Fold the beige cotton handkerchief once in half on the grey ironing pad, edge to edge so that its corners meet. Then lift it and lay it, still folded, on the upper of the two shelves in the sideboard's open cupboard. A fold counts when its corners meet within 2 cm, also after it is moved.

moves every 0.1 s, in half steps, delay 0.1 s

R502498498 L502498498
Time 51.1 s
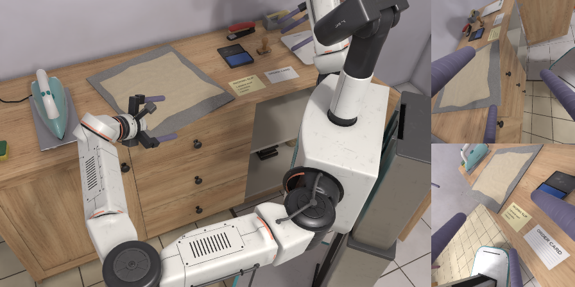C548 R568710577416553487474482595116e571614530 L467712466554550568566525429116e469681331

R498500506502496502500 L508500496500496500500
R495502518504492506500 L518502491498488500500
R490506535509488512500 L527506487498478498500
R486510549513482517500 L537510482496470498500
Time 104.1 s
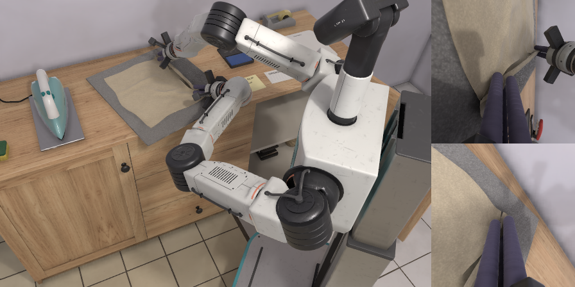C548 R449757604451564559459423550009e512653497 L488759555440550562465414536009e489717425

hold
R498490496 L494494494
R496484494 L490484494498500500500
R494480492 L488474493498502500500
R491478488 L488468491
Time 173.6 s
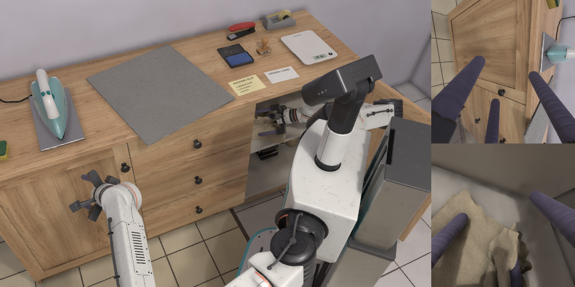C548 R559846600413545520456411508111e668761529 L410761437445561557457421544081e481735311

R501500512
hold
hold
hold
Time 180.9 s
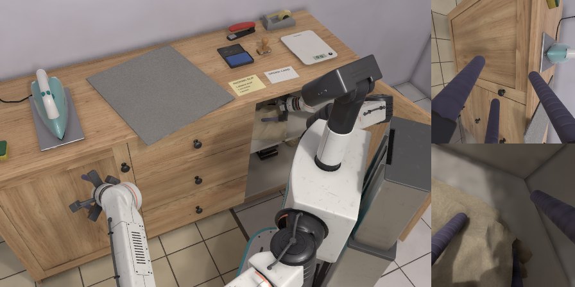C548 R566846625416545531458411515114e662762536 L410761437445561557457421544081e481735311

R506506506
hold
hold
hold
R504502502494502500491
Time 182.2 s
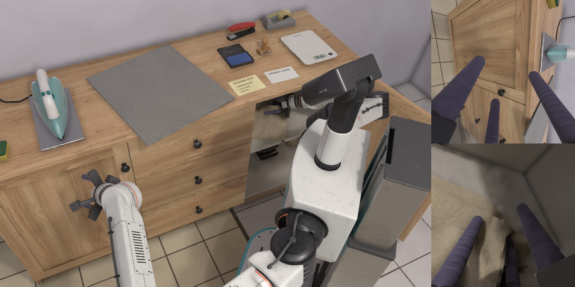C548 R570847630416546528459411522064e659762539 L411761438445561556457421544081e481735310

R508504510500500500495
R508504510500498500500
R508506510502498500500
R504506504510500498500
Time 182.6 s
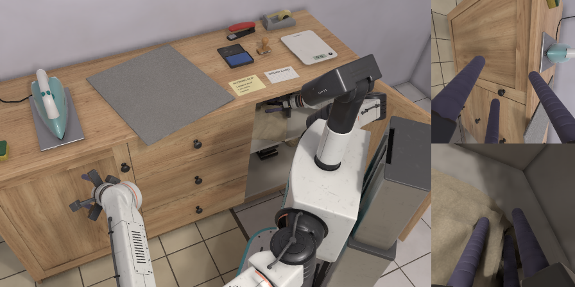C548 R571849632415546528459411522045e657764541 L411761438445561556457421544081e481735310

R502504498516500495500
R502506498512500495500
R502506498504500498503
hold
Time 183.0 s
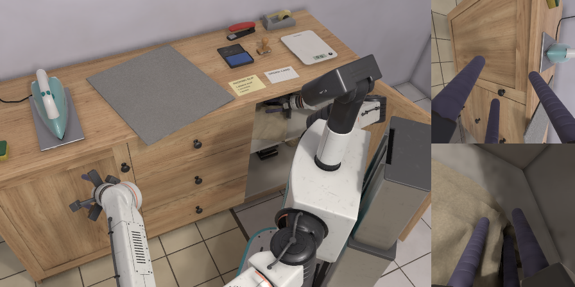C548 R572850633416545531457411514044e658766539 L411761437445561557457421544081e481735311

R502506498500500498512
R504504502500502498500
R506506504500504498509
R506504506500504498500
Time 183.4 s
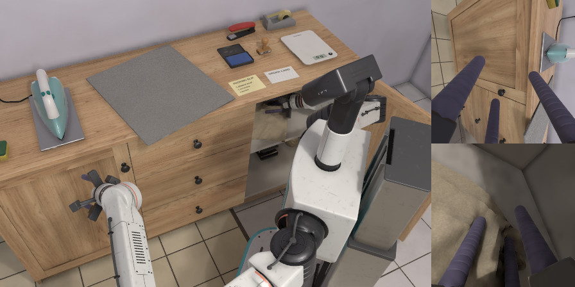C548 R572849633416545531458411514056e658766539 L411761437445561557457421544081e481735311

R506506504500504498510
R506504508500504498500
R506506506500504498509
R506504508
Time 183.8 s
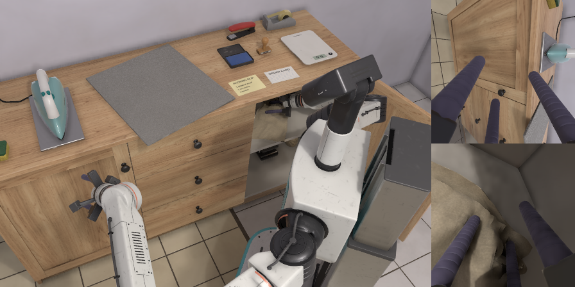C548 R572848635417545533458410516073e658765539 L411761437445561557457421544081e481735311

R506506506500502498510
R506504508500504498500
R506508508500504498509
R506504510
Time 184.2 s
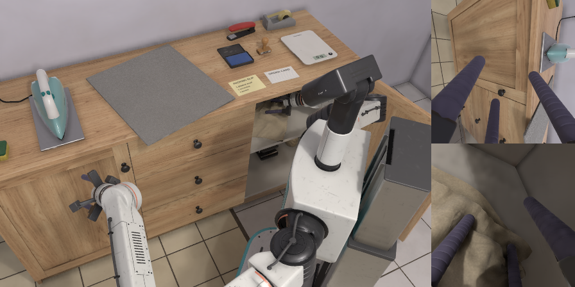C548 R573847637418544535459410517091e658765539 L410761437445561557457421544081e481735311

R506506508498502498510
R506506508
R506508508500502498507
R506504508
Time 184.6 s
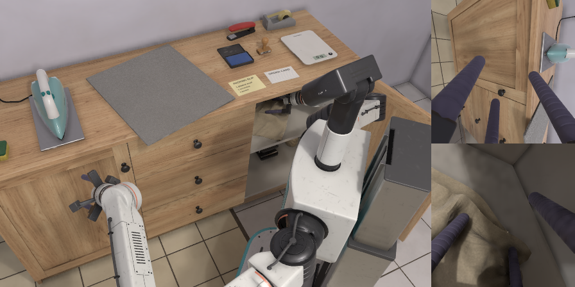C548 R573846639418545536459410517107e657764540 L410761437445561557457421544081e481735311

R506506508498502498500
hold
hold
hold
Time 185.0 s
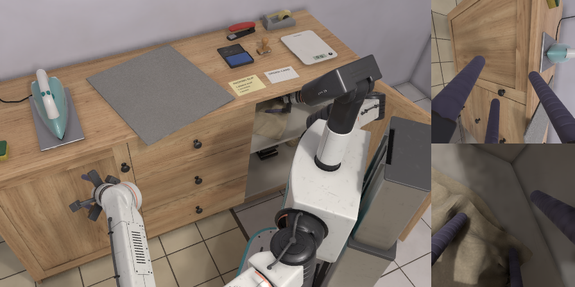C548 R574846641418545536458411517114e657764541 L411761437445561557457421544081e481735311

hold
R500506510498504500500
R495506520500506500500
R491506522500506500500
R491506522
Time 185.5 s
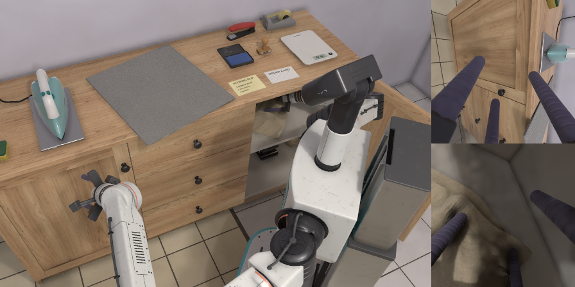C548 R573846643419545538459411518114e655764542 L411761437445561557457421544081e481735311

R491506522498504498500
R493504520498506500500
R497498512500504504500
R498490504502502508500
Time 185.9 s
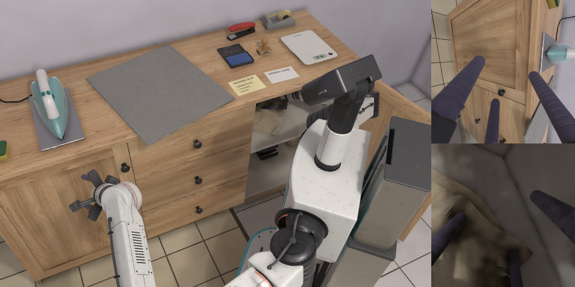C548 R571846648421545541460411520114e652765545 L410761437445561557457421544081e481735311

R498480500504500510500
R500472496505500512500
R505474480504500508500
R508480462502500504500
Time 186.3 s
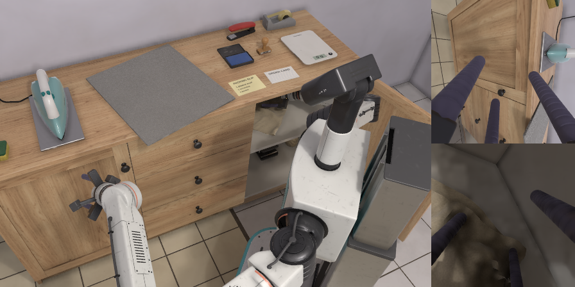C548 R571842648418538542466407517115e653768542 L411761438445561556457421544081e481735310

R513478443
R519474427500498504500
R520472417502496504500
R520472413
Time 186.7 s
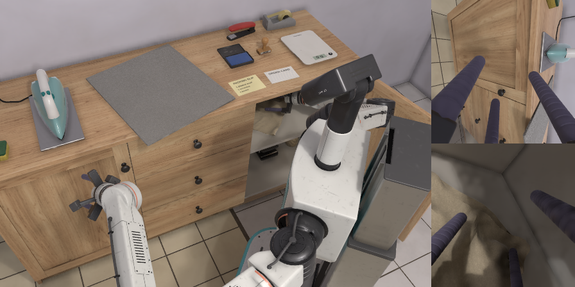C548 R574837634417536542468407517115e663765533 L411761438445561557457421544081e481735310

R520470411502498504500
R522470411
R522474411502498504500e543468438
R520476411502496504500e538456450
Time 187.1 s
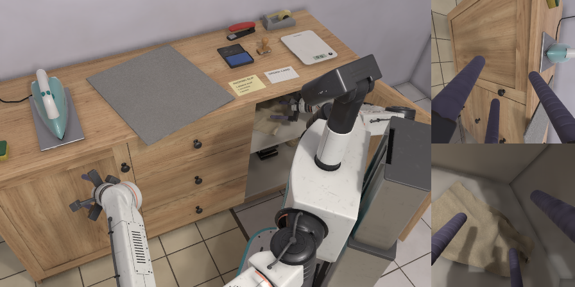C548 R578831614416535542469406515115e675760517 L411761438445561557457421544081e481735311

R518476419500496504500e532456455
R517480427500498504500e525452469
R517482429e519438485
R517482429500498502500e516428493
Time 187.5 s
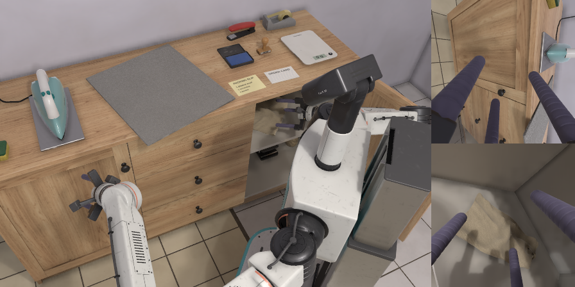C548 R582827597415533541471405514115e683750507 L411761437445561557457421544081e481735311

R515482435e510432500
R512486451502498504500e506448502
R507490472e502472502
R501496488
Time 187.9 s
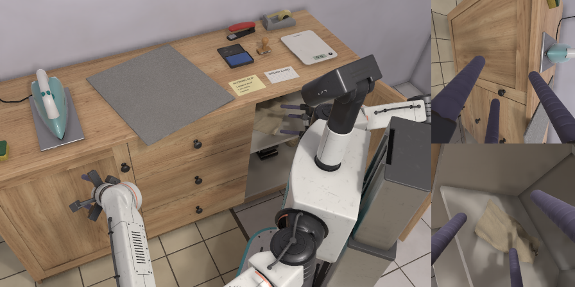C548 R585823584414531541472405513115e685735506 L411761437445561557457421544081e481735311

R502500496
hold
hold
R491502518494504498500e493492524
R480508537490508496500
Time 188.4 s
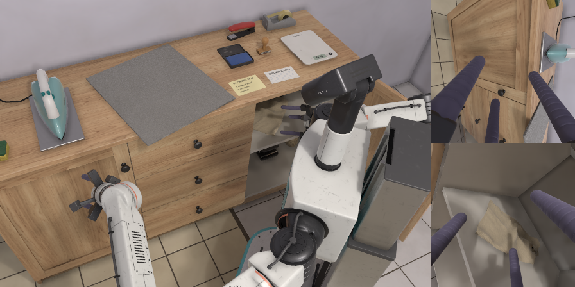C548 R585823584414531541472405513115e685734505 L411761437445561557457421544081e481735311

R472512551488512495500
R471512559486516493500
R469512561486516493500
R467512562488518493500
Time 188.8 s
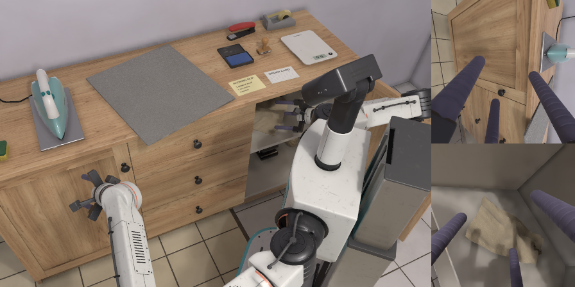C548 R579826594419538545470408524115e682736514 L410761438445561556457421544081e481735311

R467512562490520492500
R469510559492520492500
R467510560494520492500
R467510560494520490500
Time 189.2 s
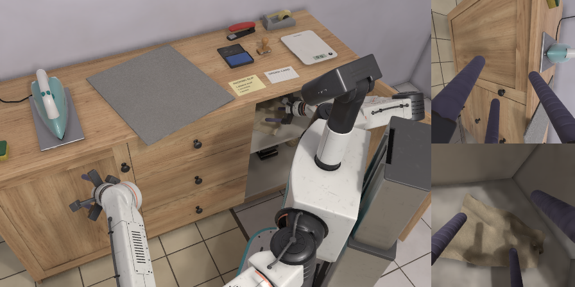C548 R572829609428546552470412537115e678746520 L411761438445561556457421544081e481735311

R467510560496522490500e467576514
R467508560498522490500e459566524
R467508564498524490500
R467508560498524490500
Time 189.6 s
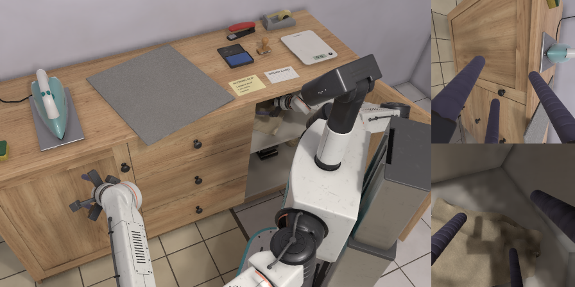C548 R565832621438552559470415544115e671762524 L411761437445561556457421544081e481735311

R467508558498524490500
R467508558498524490500
R465508558500522490500
R465508558499522488500
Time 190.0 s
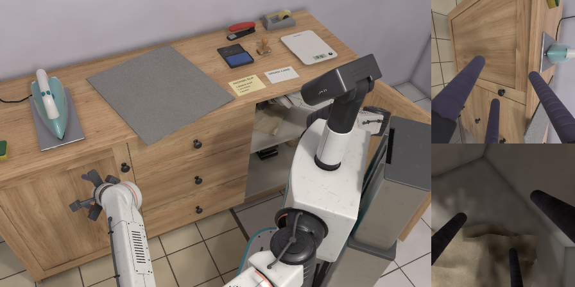C548 R558834635454558568473418551115e658774532 L411761438445561556457421544081e481735311

R467506558499524488500
R466504554499524488500
R474502541500518490500e439478559
R483500529500512492500e456474546
